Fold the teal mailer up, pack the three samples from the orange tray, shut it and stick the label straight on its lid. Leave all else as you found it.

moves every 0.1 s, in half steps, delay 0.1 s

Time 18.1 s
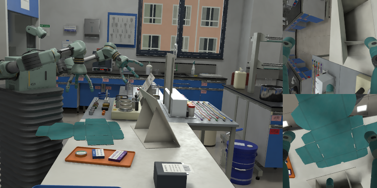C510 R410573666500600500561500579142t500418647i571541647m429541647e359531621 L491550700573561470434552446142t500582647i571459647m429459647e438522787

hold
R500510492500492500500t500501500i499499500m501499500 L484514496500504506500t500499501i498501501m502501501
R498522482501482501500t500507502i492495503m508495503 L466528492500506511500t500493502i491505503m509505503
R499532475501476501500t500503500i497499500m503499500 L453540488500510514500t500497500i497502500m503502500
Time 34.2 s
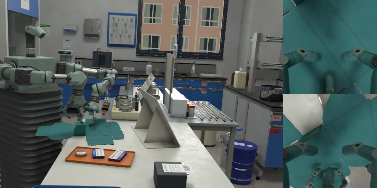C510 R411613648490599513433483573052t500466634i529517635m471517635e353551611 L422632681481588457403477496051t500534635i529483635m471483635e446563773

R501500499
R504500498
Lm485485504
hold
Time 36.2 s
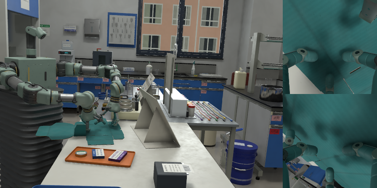C510 R428630670500581559413529460052t500466634i529517635m471517635e359575621 L462632687485599494403484480052t500534635i529483635m470483635e447554755

L584508456511498497500
R496498499 L547506465507498496500
L521500481
hold
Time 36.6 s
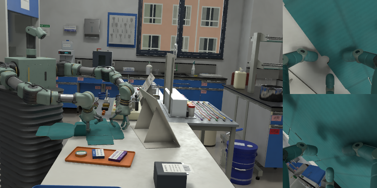C510 R428630670500581559413530460052t500466634i529517635m471517635e359575621 L473634681486599499403486478052t500534635i529483635m470483635e444556741

hold
hold
hold
hold
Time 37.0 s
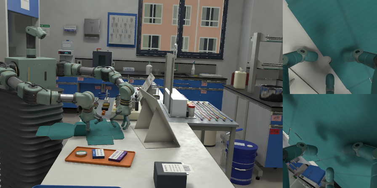C510 R428630671500581559413530460052t500466634i529517635m471517635e359575621 L474634681487599499403487478052t500534635i529483635m470483635e444556740

hold
R493496499
hold
hold
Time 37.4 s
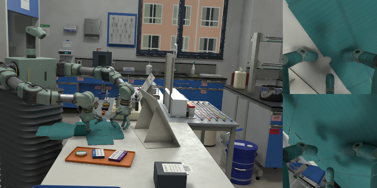C510 R428630670500581559413529460052t500466634i529517635m471517635e359575621 L474634681487599499403487478052t500534635i529483635m470483635e444556740

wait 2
R496500502
R496506502
R496512502
R497514500
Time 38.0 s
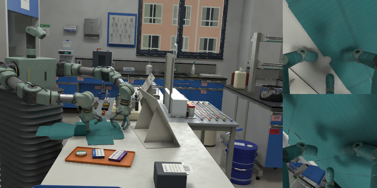C510 R428630670501581559413530460052t500466634i529517635m471517635e358575621 L474634681487599499403487478052t500534635i529483635m470483635e444556740

R496518502
R494524503
R496528504i504502502
R494530506i506503503
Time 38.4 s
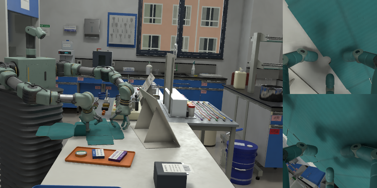C510 R428631670501582557413529460048t500466634i525515632m471517635e359575621 L473634681487599499403487478052t500534635i529483635m470483635e444556739

R496530507i508504504
Ri510504505
Ri512505506
Ri514506507
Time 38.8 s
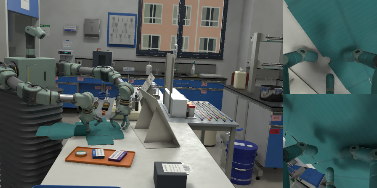C510 R428632669502583556413529459047t500466634i522514631m471517635e359575621 L473633681487599499403487478052t500534635i529483635m470483635e444556739

Ri516506507
Ri517506507
R492528509i518507507 L501504501500502500500
R492532509i519507507 L504510501499502499500
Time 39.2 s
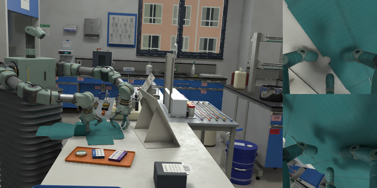C510 R428632669502583555413529459047t500466634i523515633m471517635e359575621 L473634681487599499403487478052t500534635i529483635m470483635e444556739

R493536507i520507507 L506516503497502497500
Ri521508507 L504516501
Ri522508507 L501512501
Ri523508507 L496508499
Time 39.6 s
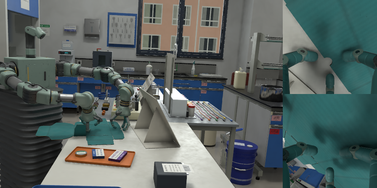C510 R428632669502584555413529459048t500466634i523515634m471517635e359575621 L474636681488599498403488479051t500534635i529484635m470483635e444558739

Ri524508506 Li501499500
Ri525509506
Ri525509505 Lm500500501
Ri526509505
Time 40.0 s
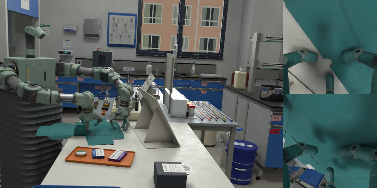C510 R428631669502584554413528459048t500466634i524515635m471517635e359575622 L474636681489599497403489479051t500534635i529483634m471483634e444558739

Ri527509505 L497504500
Ri527510505 Li502500502
Ri528510505 L496504499m500500502
Ri528510505 L493504499
Ri529510505 L490506499
Ri529510504 L490506499
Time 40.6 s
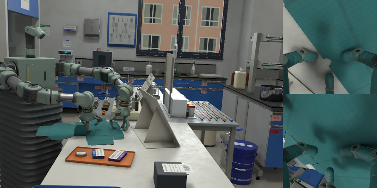C510 R428631670502584554413528459049t500466634i526516635m471517635e359575622 L473636681489599497403489479051t500534635i529483635m471483635e444558739

Ri530510504 Lm499500501
L493506499
R494538503 L493506499m498500501
Ri530510504 L491506497i502501501
